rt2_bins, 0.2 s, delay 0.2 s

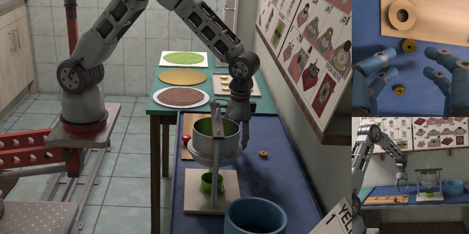R 838 -213 51, -4 4 -100, -17 98 5, 42, tips 18 -29 146, 18 29 146, -18 29 146, -18 -29 146. Camera 694 -1388 675, -3 91 -42, 100 4 2

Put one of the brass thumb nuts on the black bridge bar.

0 128 127 122 128 128 128 188 128 131 127 128 123 127 128 124 127 128 132 127
